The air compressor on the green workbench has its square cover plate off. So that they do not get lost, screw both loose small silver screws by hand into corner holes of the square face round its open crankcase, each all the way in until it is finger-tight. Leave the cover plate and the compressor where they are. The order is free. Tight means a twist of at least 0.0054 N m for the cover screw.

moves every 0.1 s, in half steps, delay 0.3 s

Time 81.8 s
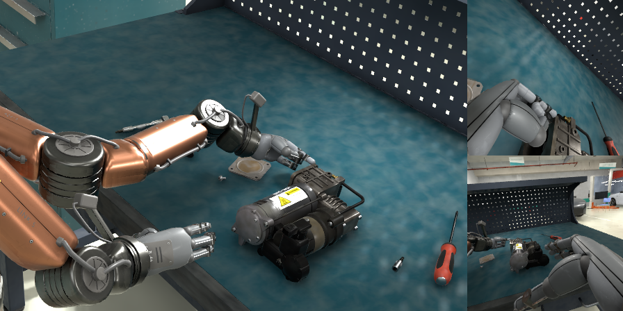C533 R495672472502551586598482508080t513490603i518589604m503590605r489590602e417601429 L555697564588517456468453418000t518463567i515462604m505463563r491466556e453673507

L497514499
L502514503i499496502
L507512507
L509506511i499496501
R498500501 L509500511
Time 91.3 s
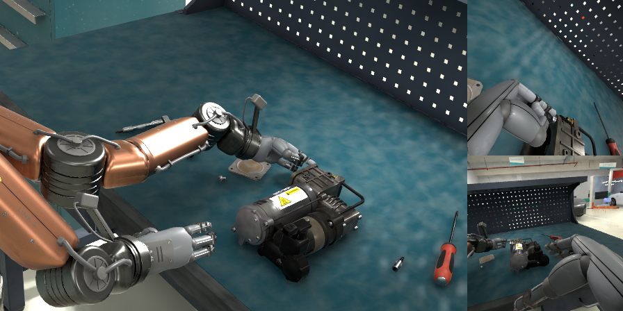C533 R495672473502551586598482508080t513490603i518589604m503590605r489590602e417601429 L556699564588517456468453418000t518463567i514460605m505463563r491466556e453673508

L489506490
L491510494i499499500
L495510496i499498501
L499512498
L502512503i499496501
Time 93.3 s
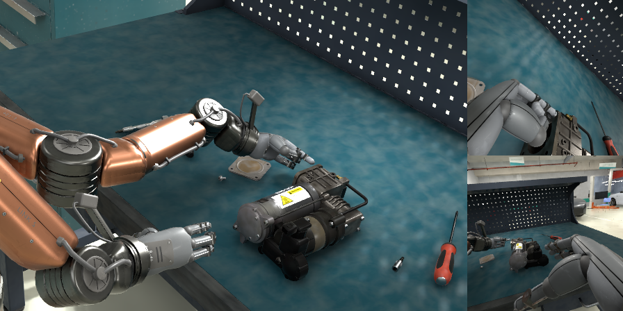C533 R495672472502551586598482508080t513490603i518589604m503590605r489590602e417601429 L554696563588517456468453418000t518463567i514458605m505463563r491466556e453672506

hold
L499502503i500499500
L506512513i500499500
R499500498 L513522520
L510518517
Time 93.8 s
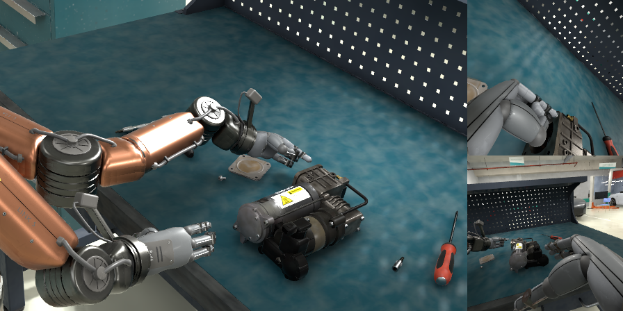C533 R495672473502551586598482508080t513490603i518589604m503590605r489590602e417601429 L553696564588517456468453418000t518463567i515461604m505463563r491466556e452672506

Li500499500
hold
Li500499500
L500496500i500499500
L507486496i499498501
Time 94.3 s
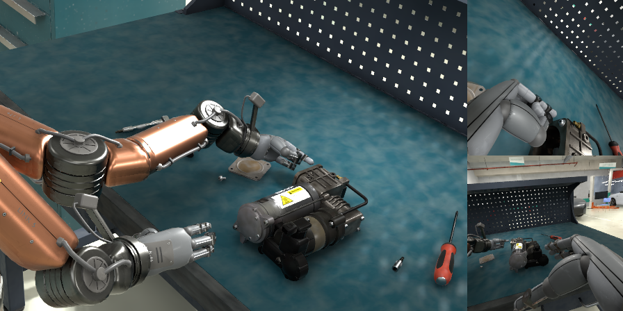C533 R495672472502551586598482508080t513490603i518589604m503590605r489590602e417601429 L555700567588517456468453418000t518463567i515462604m505463563r491466556e454674510

L514476489500502500500
L513486487
L510500489
L500506488
L491502489
L488502491
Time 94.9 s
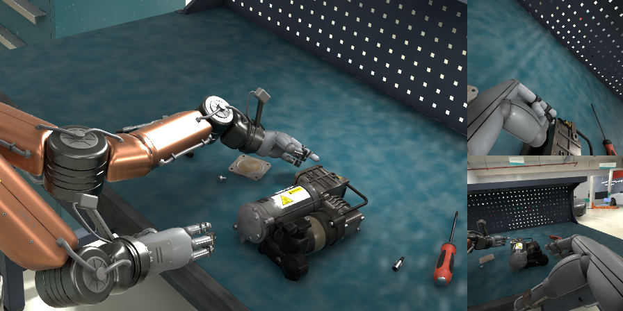C533 R495672472502551586598482508080t513490603i518589604m503590605r489590602e417601429 L557697565588517455468453418000t518463567i515461604m505463563r491466556e454671510

L488506491i500499500
L490512492
L495512496
L498512501
L502512503i500499500
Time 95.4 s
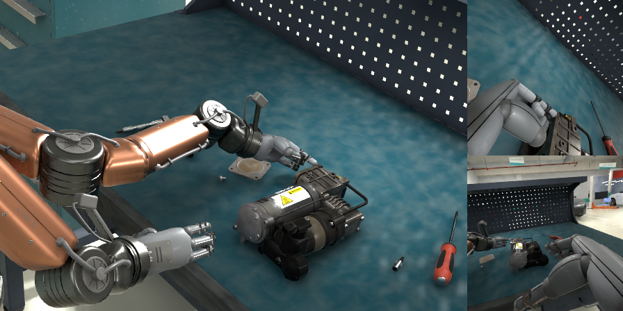C533 R495672472502551586598482508080t513490603i518589604m503590605r489590602e417601429 L556698563588517455468453418000t518463567i515461604m505463563r491466556e453672507

L506510506i500498501
L508504509i500498501
L511500510i499498501
L513494511i499496501
L511488510i499495502
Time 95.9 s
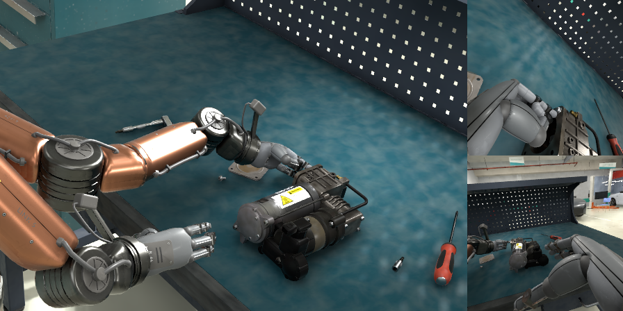C533 R495672472502551586598482508080t513490603i518589604m503590605r489590602e417601429 L556701563588517455468453418000t518463567i515463603m505463563r491466556e453675507

L509484506i498491503
L504484500i499493502
L500486496
L495488491
L491492489
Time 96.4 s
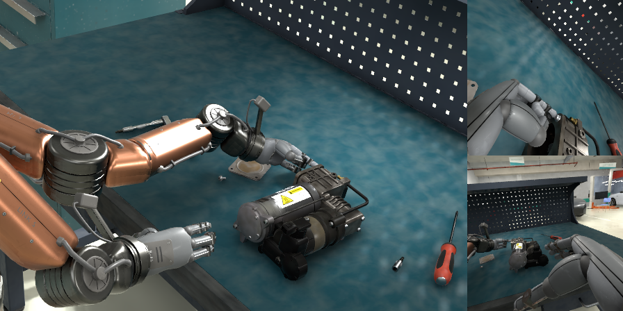C533 R495672473502551586598482508080t513490603i518589604m503590605r489590602e417601429 L558700565588517455468453418000t518463567i514460605m505463563r491466556e454673510

L491496489
L489502490i499499500
L492508491
L494512494i499498501
L499516498
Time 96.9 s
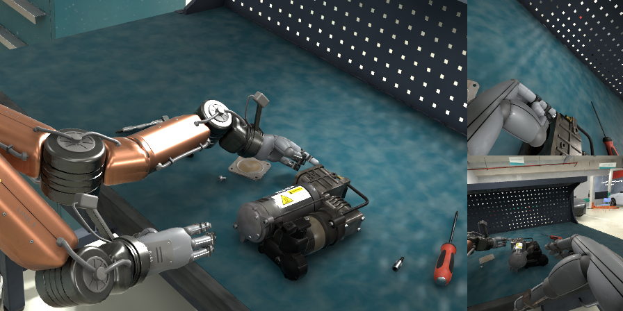C533 R495672472502551586598482508080t513490603i518589604m503590605r489590602e417601429 L556698563588517456468453418000t518463567i514458605m505463563r491466556e453672508

L503516501
L508514505i499497501
L508506509i500502500
L508498509
L511494510
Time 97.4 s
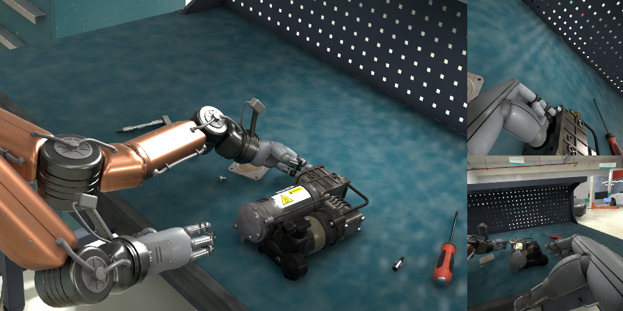C533 R495672472502551586598482508080t513490603i518589604m503590605r489590602e417601429 L555701562588517455468453418000t518463567i514458605m505463563r491466556e453674507

L510490508i500501500
L505486504i500501500
L500486500
L498486497
L493488493
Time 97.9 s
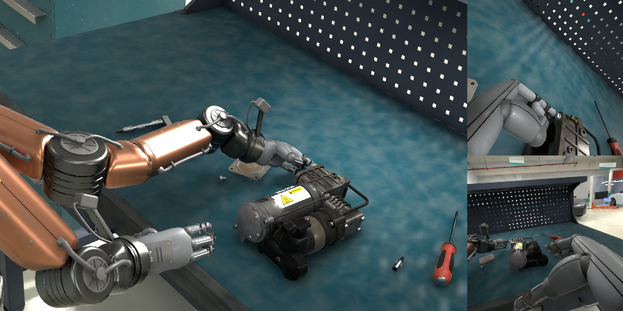C533 R495672472502551586598482508080t513490603i518589604m503590605r489590602e417601429 L558701564588517455468453418000t518463567i514458605m505463563r491466556e454674510

L491492489i500503499
L491498489
L489504490
L491508489i501505498e490516487
R500498500 L495512491e493516493
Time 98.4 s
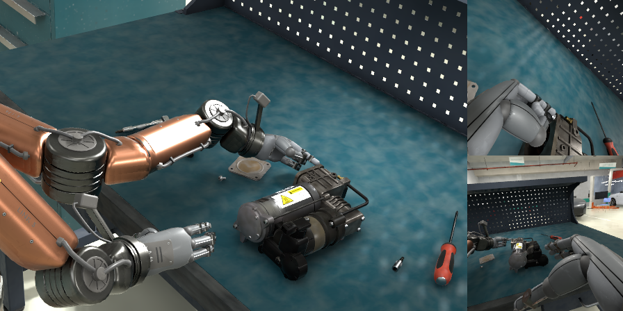C533 R495672472502551586598482508080t513490603i518589604m503590605r489590602e417601429 L557698564588517456468453418000t518463567i514457606m505463563r491466556e454672508

L499514498i500501500
L501512506i500498501
L505510509
L507508507
L508502509i500499500
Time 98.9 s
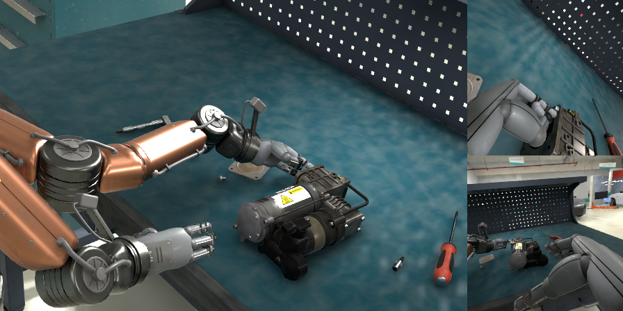C533 R495672472502551586598482508080t513490603i518589604m503590605r489590602e417601429 L555700562588517455468453418000t518463567i515462604m505463563r491466556e452674506

L511496510i499498501
L509490506
L507486503i500501500
L503484501i500501500
L498484497
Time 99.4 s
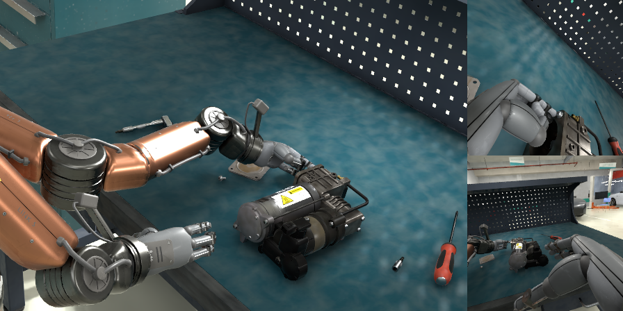C533 R495672472502551586598482508080t513490603i518589604m503590605r489590602e417601429 L557701564588517455468453418000t518463567i515460604m505463563r491466556e454675509

L493486493
L490486492i500502499
L488490496i500502499
L489496505
L499510517
